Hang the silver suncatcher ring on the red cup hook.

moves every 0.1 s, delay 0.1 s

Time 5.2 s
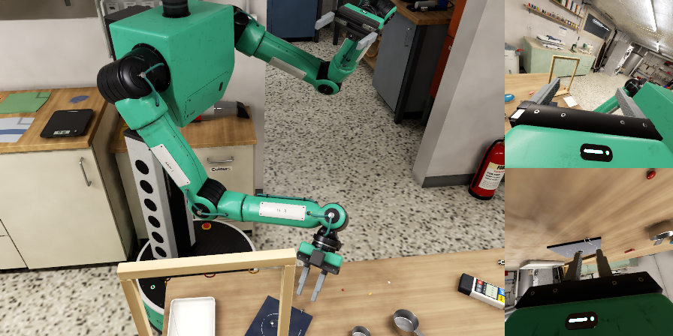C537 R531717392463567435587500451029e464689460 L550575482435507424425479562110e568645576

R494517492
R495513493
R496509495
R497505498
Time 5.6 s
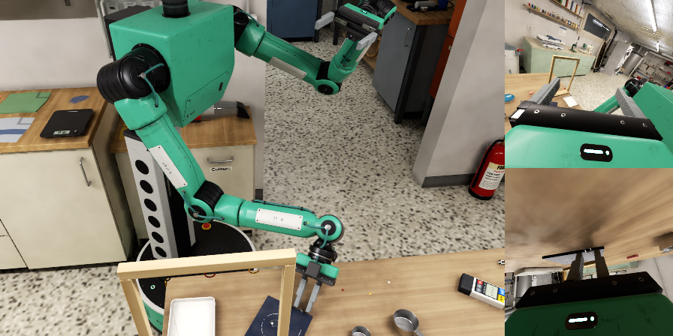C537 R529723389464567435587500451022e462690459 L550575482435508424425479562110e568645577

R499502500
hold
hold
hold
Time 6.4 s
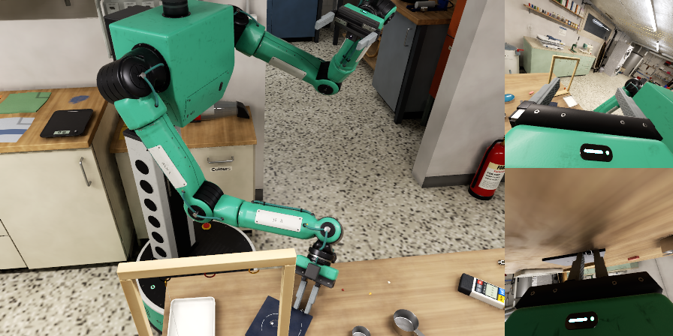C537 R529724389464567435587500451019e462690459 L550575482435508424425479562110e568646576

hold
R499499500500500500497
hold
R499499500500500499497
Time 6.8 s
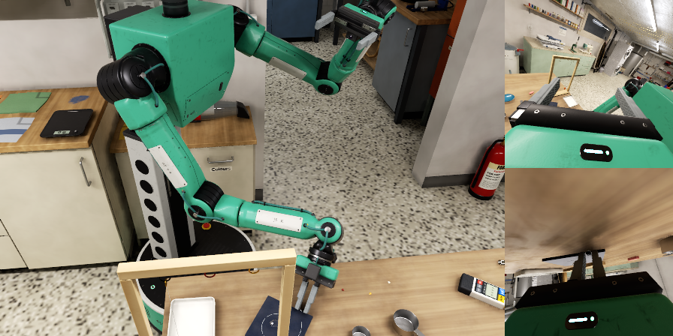C537 R529724389463567435587501451013e462690459 L550575482435508424425479562110e568645576

hold
hold
hold
R499492500
R499482500
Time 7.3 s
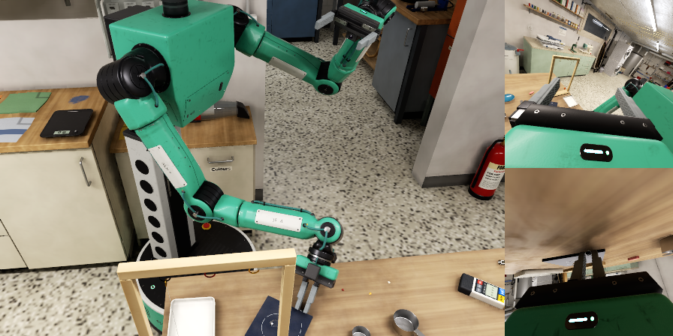C537 R529723389464567435587500451012e462690459 L550575482435508424425479562110e568645577

R498467500499500500500
R496453499497500500500e504498500
R491442496494501497500e505499509
R485437492490504493500e506500518
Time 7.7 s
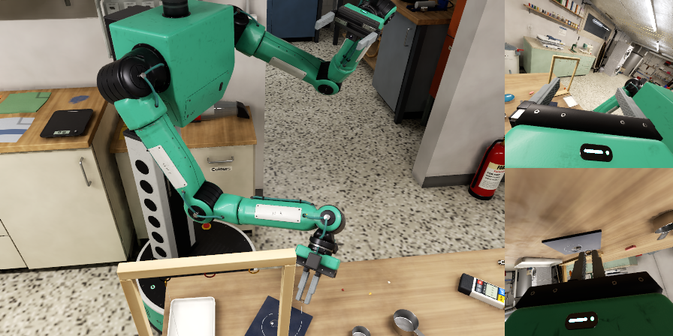C537 R528707389464565433587498451012e463690460 L550575482435508424425479562110e568645577

R477435488487508489500e503500512
R473435486485511486500e504499508
R471435484485512484500e508497506
R472436485486512483500e510495499
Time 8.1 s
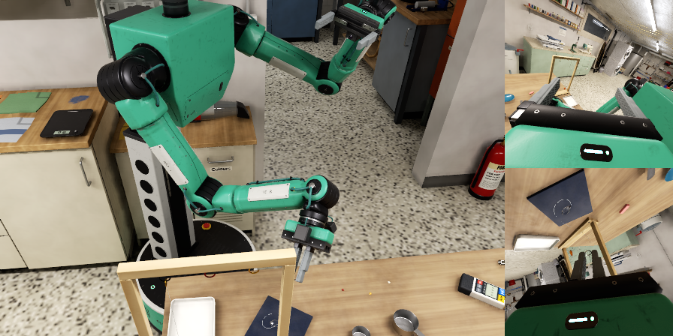C537 R519679384467558425578473444012e465689465 L550575482435507424425479562110e568646576

R478438488487513482500
R484443492487514481500
R490454496488514481500
R495465499489514481500
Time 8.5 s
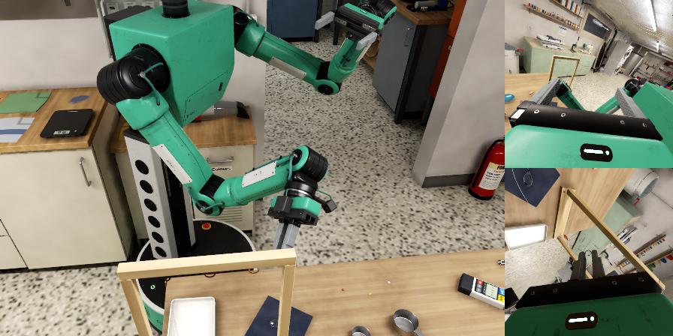C537 R510654379467552421555442439012e471685462 L550575482435508424425479562110e568646576

R497473500489514480500
R498477501489514480500
R498479501490514480500
R498479500490514480500
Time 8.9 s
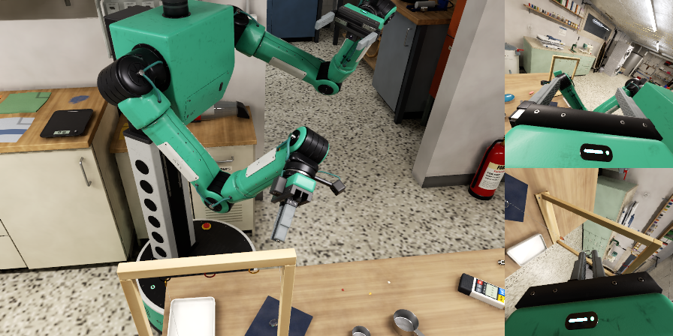C537 R510643379465549420521421443012e477681462 L550575482435508424425479562110e568646576

R497481499490514480500
R495481497490514480500
R493481494490514479500
R491482492490514479500
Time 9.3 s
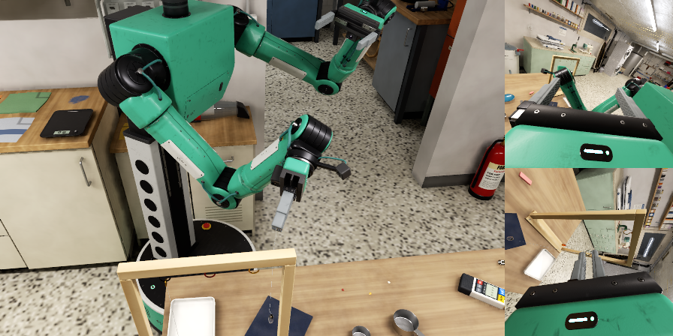C537 R508634378462547420484412456012e482677461 L550575482435507424425479562110e569646576

R488483489490515480500
R485483486490515480500
R483485484490515479500
R482486482490515479500e504492484
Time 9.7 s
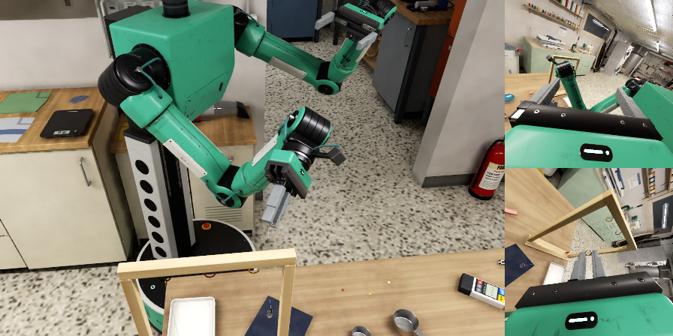C537 R503627373459547422449417477012e485673456 L550575482435507424425479562110e569646576

R482487481490515480500e503492482
R482488481490515480500
R482490482489516480500
R483490483489516480500
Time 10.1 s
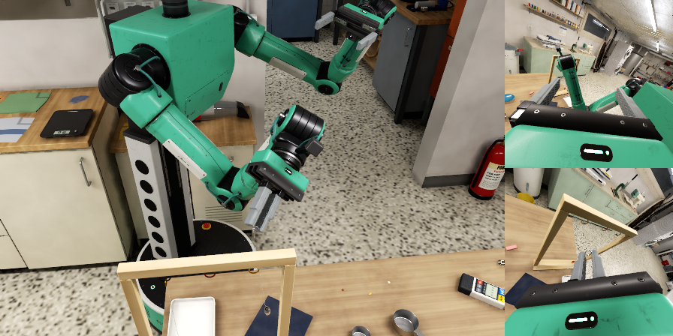C537 R496622365456547424424436504012e486670449 L550575482435508424425479562110e568646577

R485491484489515481500
R487492486489515481500
R489494489490514482500
R491495491491512485500
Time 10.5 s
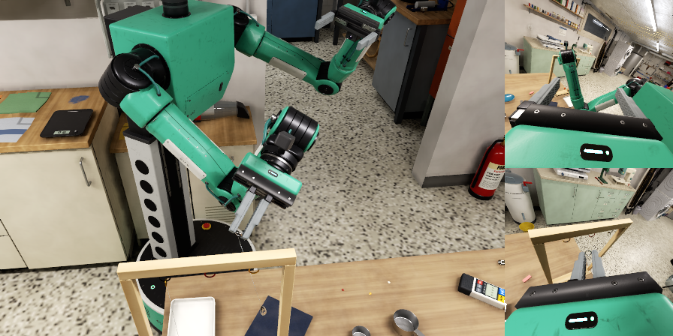C537 R490619358452548427413463533012e488666445 L550575482435508424425479562110e568646577

R494496495494508491500
R496498497497504495500
hold
hold
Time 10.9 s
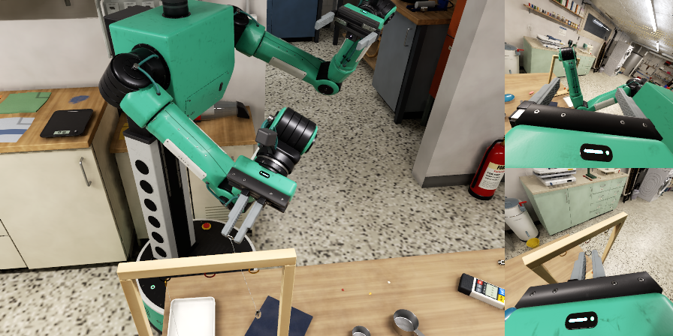C537 R488618356450549428413477545012e488665444 L550575482435508424425479562110e568645576

hold
hold
hold
R499499501
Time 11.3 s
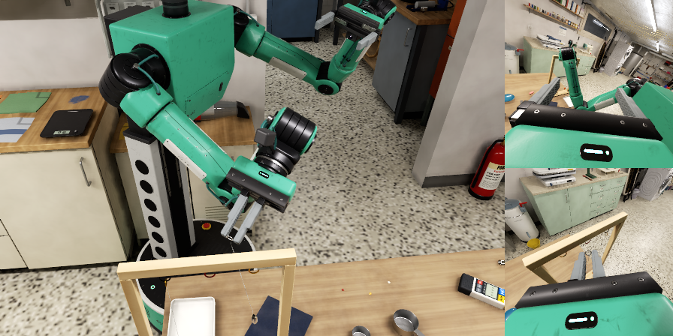C537 R488618356450549428413477544012e488665444 L550575482435508424425479562110e568645576

hold
hold
hold
hold
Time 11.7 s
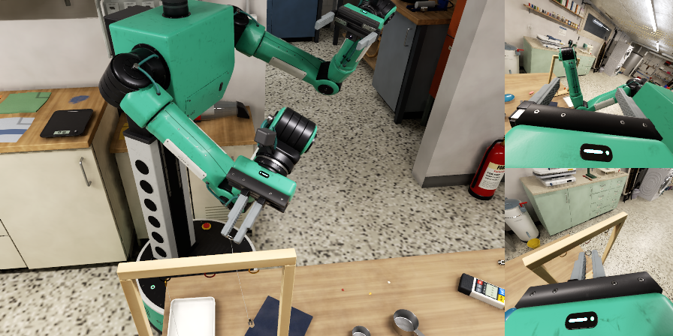C537 R488618356450549428413477544012e488665444 L550575482435508424425479562110e568645576

hold
hold
hold
hold
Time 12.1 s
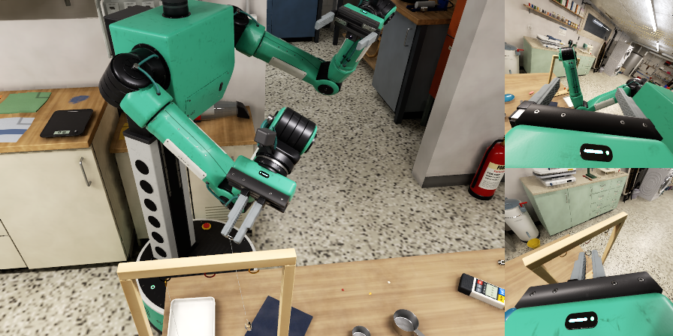C537 R488618356450549428413477544012e488665444 L550575482435508424425479562110e568645576

hold
hold
hold
hold
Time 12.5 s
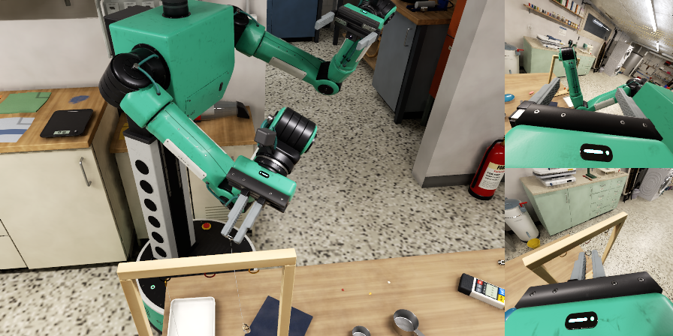C537 R488618356450549428413477544012e488665444 L550575482435508424425479562110e568645576

R498501499
R496504496
R494508492
R493510489
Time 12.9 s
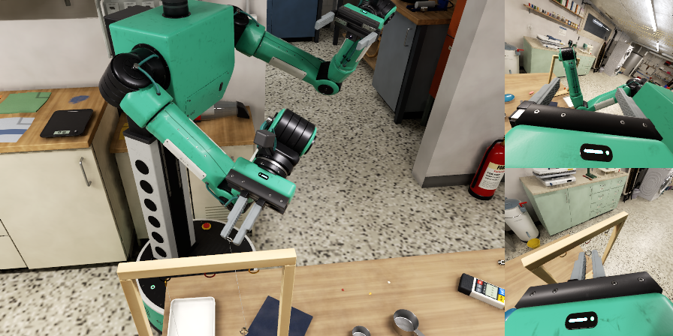C537 R487619355450549428413477544012e487666443 L550575482435508424425479562110e568645576

R493511488
R492511488
R493509488
R494505489
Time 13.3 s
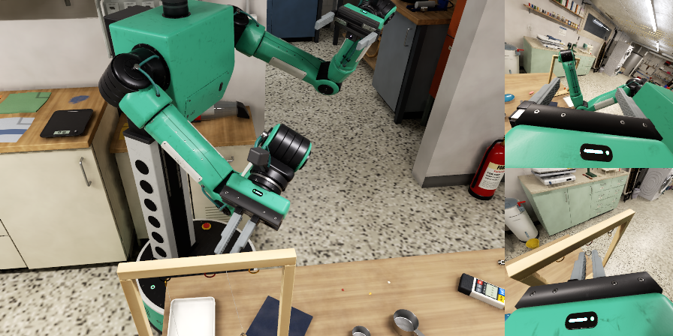C537 R484624349450549428413477544012e484669442 L550575481435508424425479562110e568645576

R496502492
R497500495
R498499497499499500500
hold
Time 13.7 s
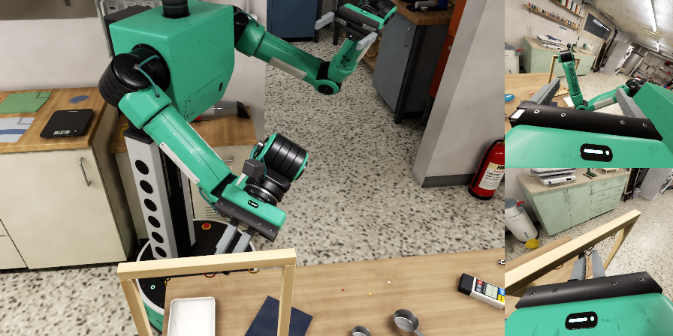C537 R483625346450549428413477544012e483669440 L550575481435508424425479562110e568645576

hold
R499499501
hold
hold
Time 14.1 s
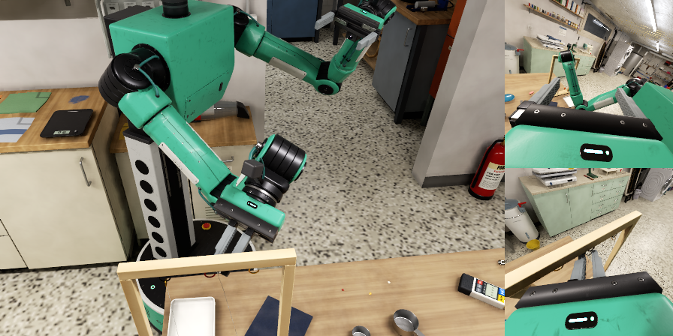C537 R483625346451548427413477544012e483669440 L550575481435508424425479562110e568645576

hold
hold
hold
hold
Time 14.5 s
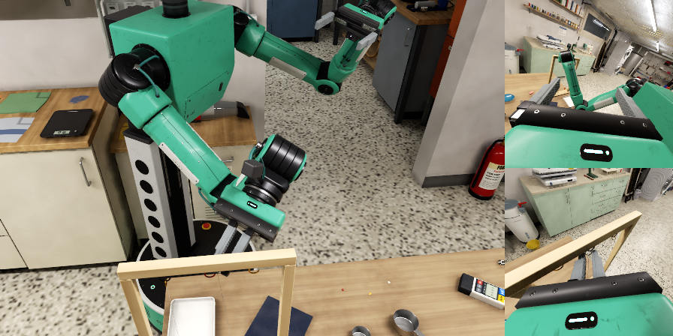C537 R483625346451548427413477544012e483669440 L550575481435508424425479562110e568645576

hold
hold
hold
hold
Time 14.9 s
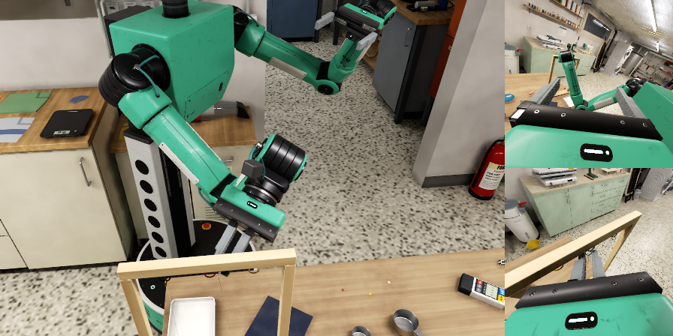C537 R483625346451548427413477544012e483669440 L550575481435508424425479562110e568645576

R498500500
R497500499
R496500498
R496501498
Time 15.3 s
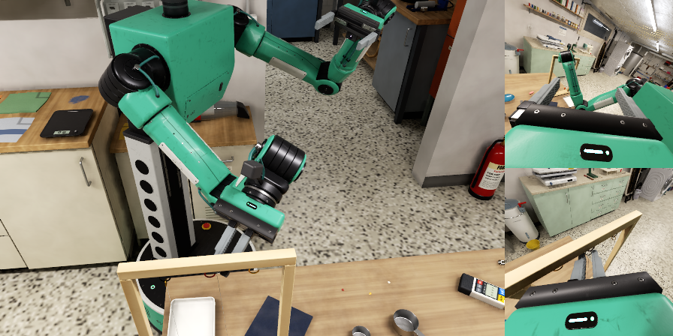C537 R482626345451548427413477544012e483669440 L550575481435508424425479562110e568645576

R497501498
R497501499
R497501500
R497501500
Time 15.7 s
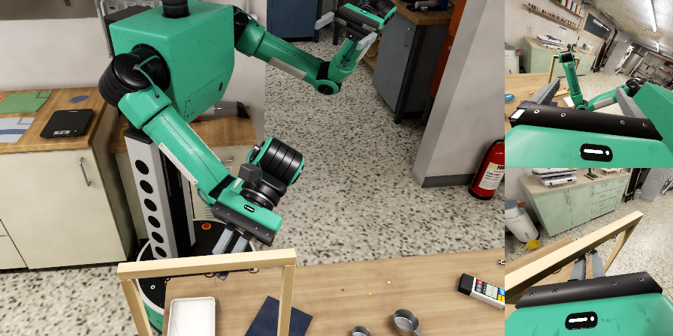C537 R481627344451548427413477544012e482670440 L550575481435508424425479562110e568645576

hold
hold
hold
hold
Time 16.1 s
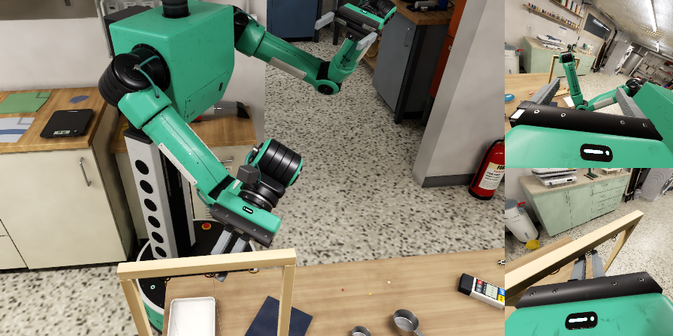C537 R481627344451548427413477544012e482670440 L550575481435508424425479562110e568645576

hold
hold
hold
hold
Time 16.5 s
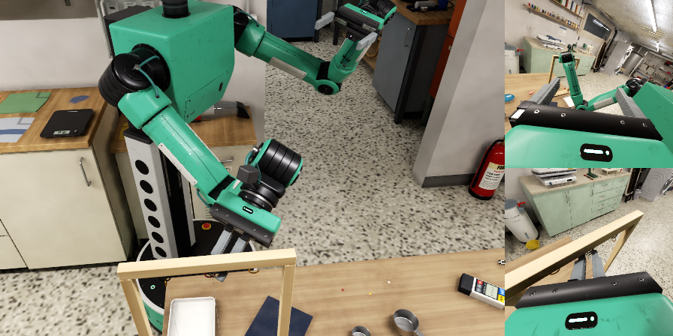C537 R481627344451548427413477544012e482670440 L550575481435508424425479562110e568645576

hold
hold
hold
hold
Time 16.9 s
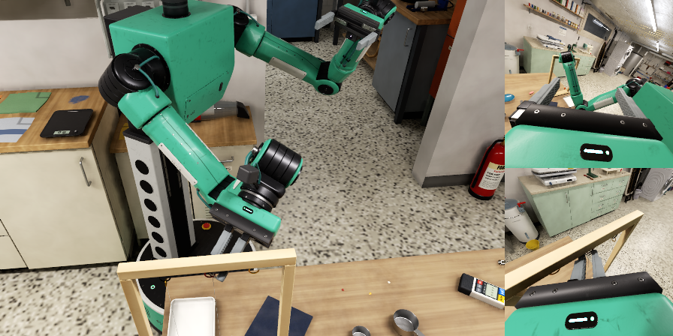C537 R481627344451548427413477544012e482670440 L550575481435508424425479562110e568645576

hold
R499499500500500500506
hold
hold
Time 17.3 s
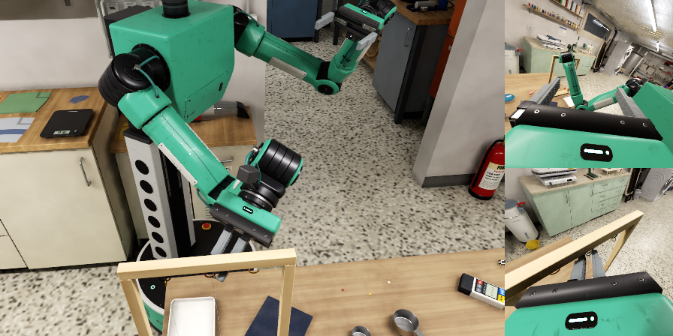C537 R481627344451548427413477544018e482670440 L550575481435508424425479562110e568645576

hold
R500499503
R502499506
R504499511
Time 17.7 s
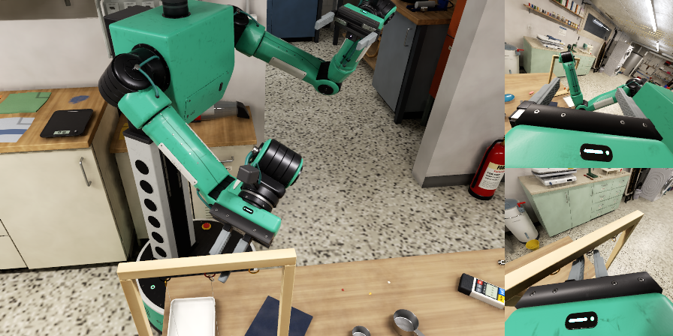C537 R482627345451548427413477544018e482670441 L550575481435508424425479562110e568645576

R507499517
R509497526500500499511e504502513
R511495534e505503517
R512496538500500500537
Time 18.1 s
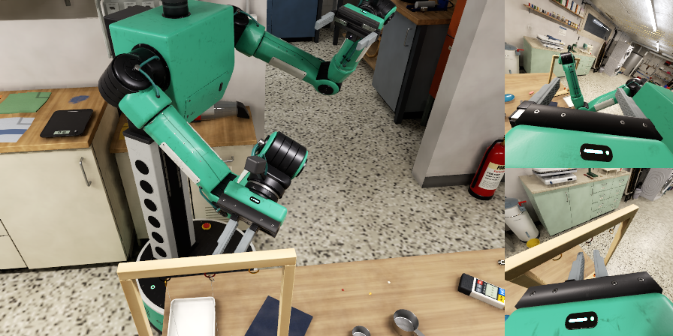C537 R485626354451548427413478544029e484671447 L550575481435508424425479562110e569646576

R511496538
R508495532500501500520
R505496522
R502498512
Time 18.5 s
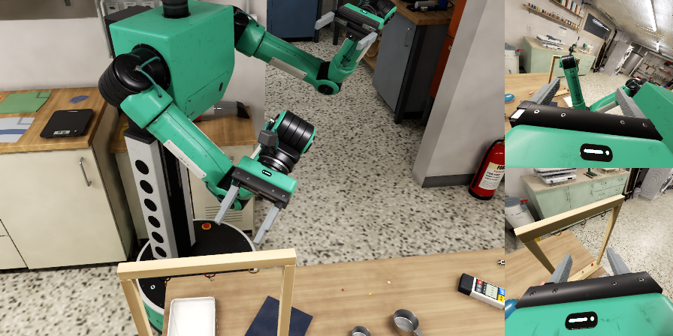C537 R491624369451548427413478544070e486672455 L550575482435507424425479562110e569646576

R500500504
hold
hold
hold
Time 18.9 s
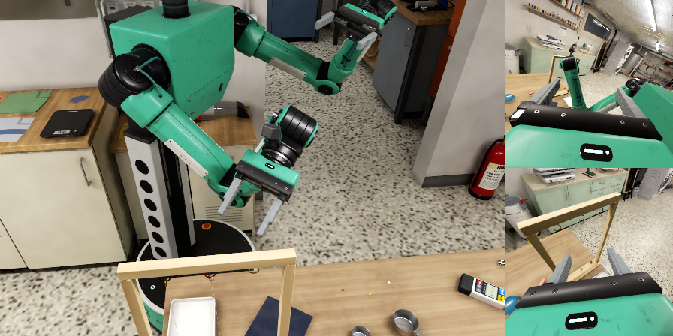C537 R491624370451548428413478544070e487672456 L550575482435508424425479562110e569646576

hold
hold
hold
hold
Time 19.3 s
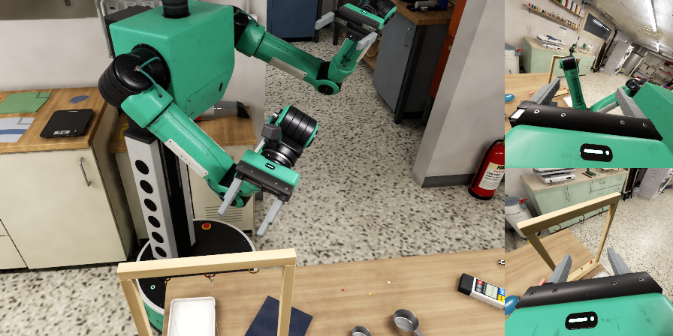C537 R491624370451548428413477544070e487672456 L550575482435508424425479562110e569646576

hold
hold
hold
hold
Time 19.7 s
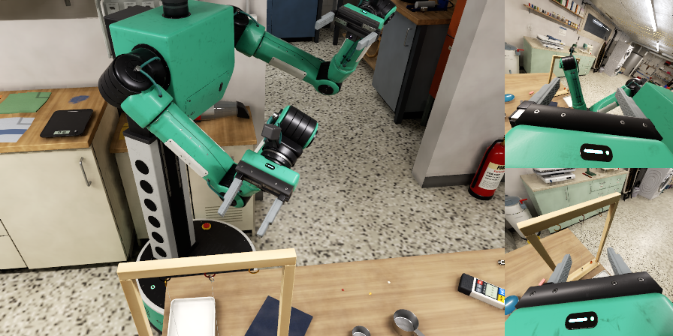C537 R491624370451548428413477544070e487672456 L550575482435508424425479562110e569646576

hold
hold
hold
hold
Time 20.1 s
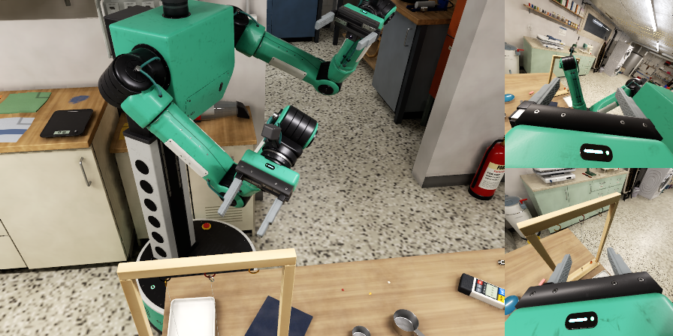C537 R491624370451548428413478544070e487672456 L550575482435508424425479562110e569646576

hold
hold
hold
hold
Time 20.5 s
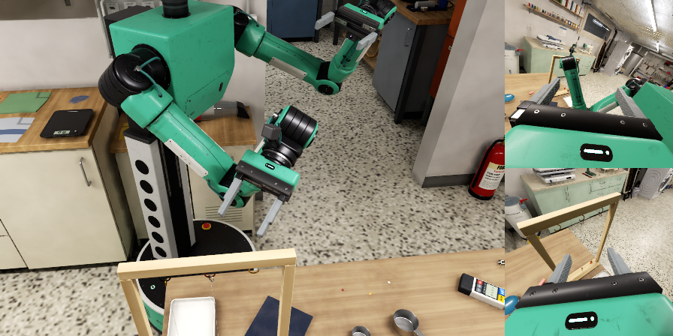C537 R491624370451548428413477544070e487672456 L550575482435508424425479562110e569646576

hold
hold
hold
hold
